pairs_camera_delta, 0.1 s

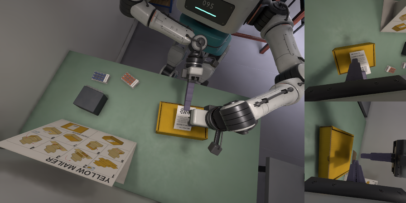R 147 26 619, -12 98 18, -8 17 -98, 0. L 161 89 591, -15 21 97, -98 -18 -11, 0. Base. Camera 1501, 0 -34 -94

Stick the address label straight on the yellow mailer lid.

R: position x=+3 y=+2 z=+2 | L: position x=-5 y=-2 z=+0 rotation rx=-0.1 ry=-0.4 rz=+0.0 | base forward=+0 left=+0 turn_left=+0.0
